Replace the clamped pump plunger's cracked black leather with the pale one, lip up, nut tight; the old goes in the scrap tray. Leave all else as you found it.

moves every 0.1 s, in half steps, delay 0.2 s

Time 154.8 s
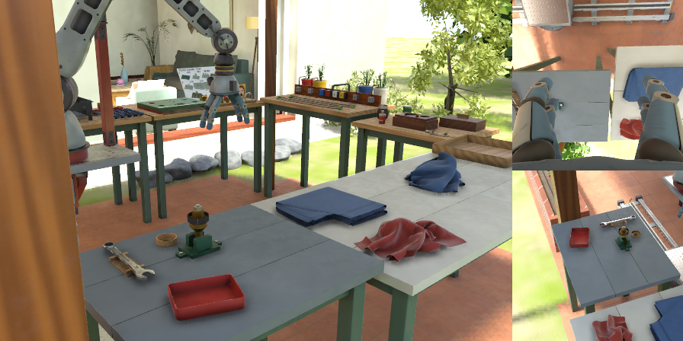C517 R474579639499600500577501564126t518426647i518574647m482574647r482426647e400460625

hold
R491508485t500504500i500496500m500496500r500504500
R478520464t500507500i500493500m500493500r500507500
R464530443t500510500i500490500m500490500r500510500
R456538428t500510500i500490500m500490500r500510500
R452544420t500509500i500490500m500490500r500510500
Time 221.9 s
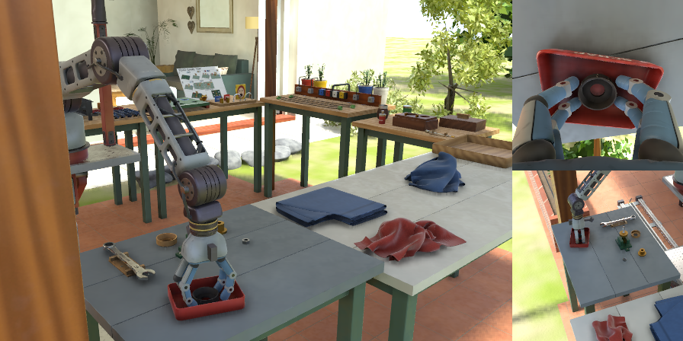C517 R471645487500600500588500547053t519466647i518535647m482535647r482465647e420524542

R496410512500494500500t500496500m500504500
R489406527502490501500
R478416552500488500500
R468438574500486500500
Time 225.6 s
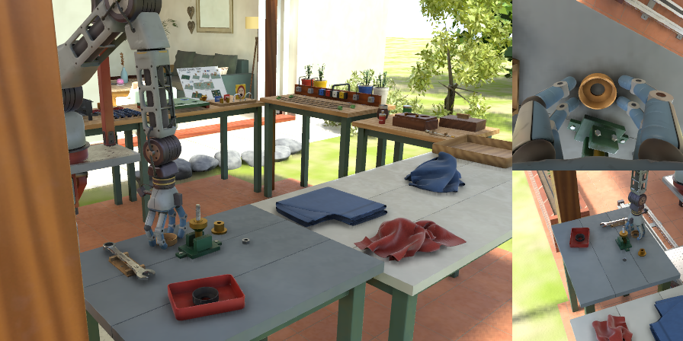C517 R437645563500600500544500590061t519461647i518539647m482538647r482462647e423490572

Rt500504500i500496500m500496500r500504500
Rt500507500i500493500m500493500r500507500
Rt500510500i500490500m500490500r500510500
Rt500501500i500498500m500498500r500502500
Rt500505499i500492499m500492499r500508499
Rt500509498i500487497m500487497r500513497
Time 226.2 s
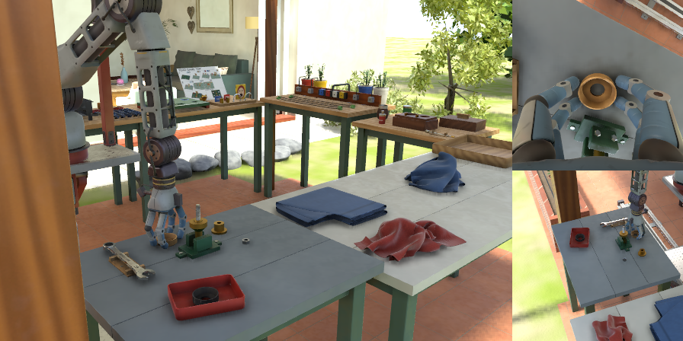C517 R437645563500600500544500590047t519469647i518532647m482531647r482469647e423490572

Rt500510498i500486497m500486497
Ri500489497m500489497r500511497
hold
Rm500491498
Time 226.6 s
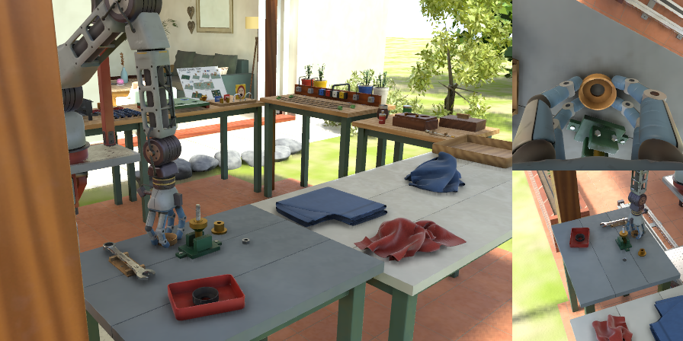C517 R437645563500600500544500590040t519472646i518528646m482527646r482472646e423490572

Ri500491498
R500486500
R500460500
R499434502
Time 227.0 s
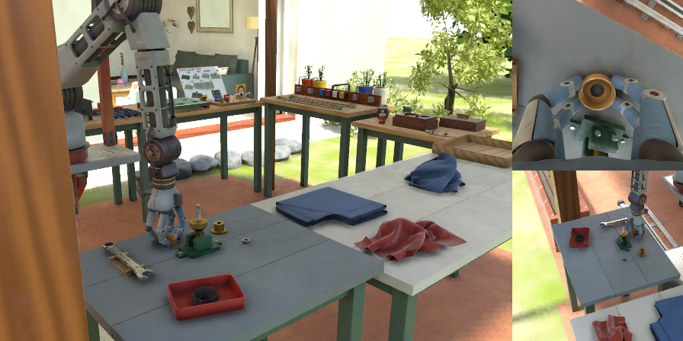C517 R437645563500600500544500590039t519472646i518527646m482527646r482473646e422489572

R500414500
R500404500
R500402500
R509406495
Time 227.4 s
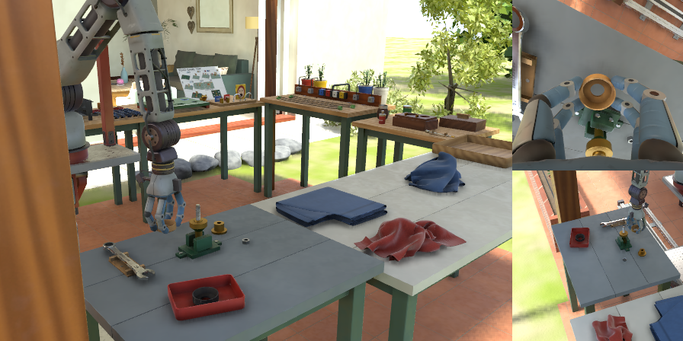C517 R437630563500600500544500590039t519472646i518527646m482527646r482473646e412475579

R527412486
R550434476
R571464467501500498500
R579492464
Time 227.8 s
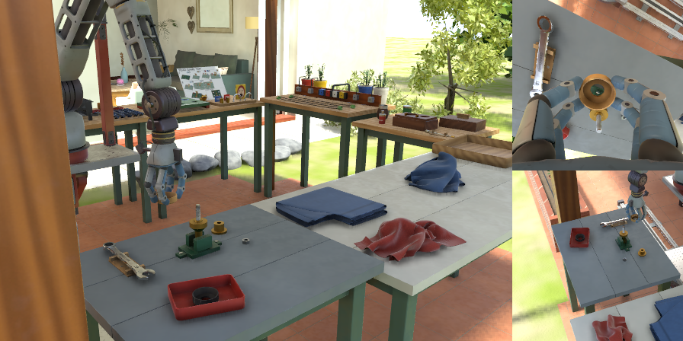C517 R441610561500600500544500590039t519472646i518527646m482527646r482473646e401465585

R572508466
R556514473
R538512482
R522506489
